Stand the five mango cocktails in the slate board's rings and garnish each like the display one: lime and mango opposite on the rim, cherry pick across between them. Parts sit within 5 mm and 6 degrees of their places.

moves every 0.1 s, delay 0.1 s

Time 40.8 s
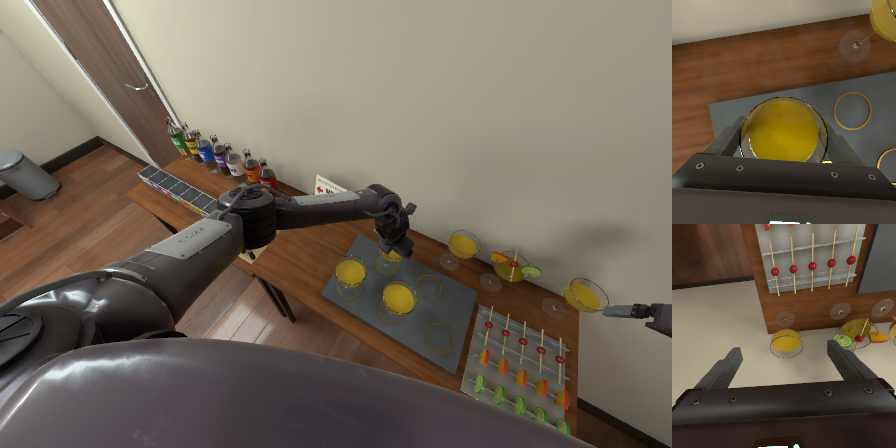C554 R660635280519594529416500555110e622547192 L547671351524594523569500427094e461583316

hold
hold
hold
L498500499500500500507
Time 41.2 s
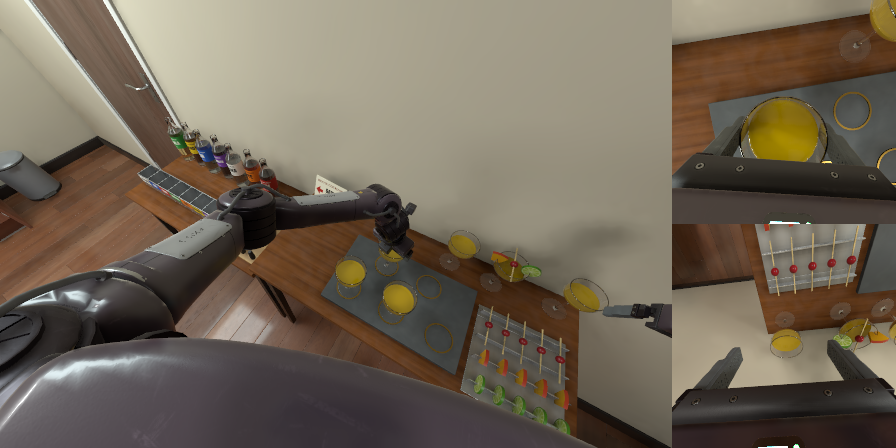C554 R660635280519594529416500555110e622547192 L547671351524594523569500428094e461583316

L498502499
L498503499
L498506499500500500510
L498506500500500500504
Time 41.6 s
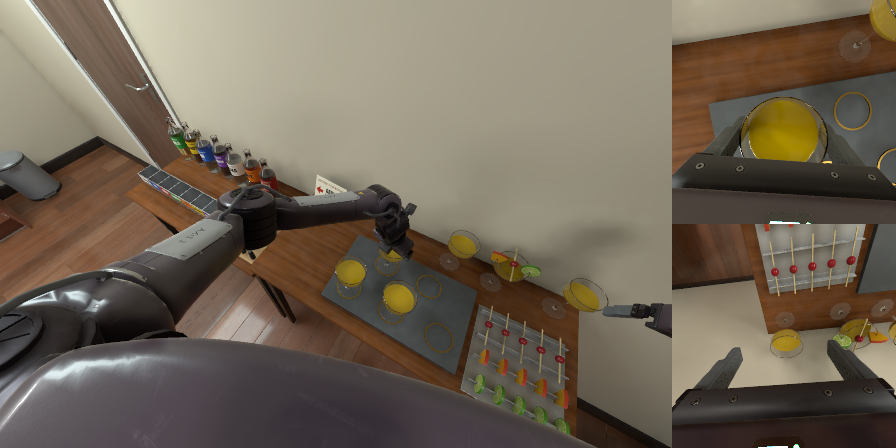C554 R660635281519594529416500555110e622547193 L548671351524594523569500428094e461583316

hold
hold
hold
hold
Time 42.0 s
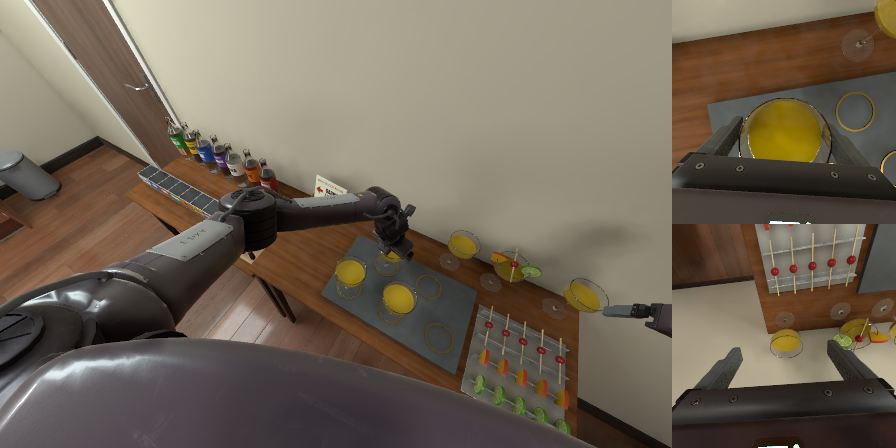C554 R660635280519594529416500555110e622547192 L547673351524594523569500428104e461583315

L499499498
hold
R499500501 L499497499500500500512
R502503505 L499487499
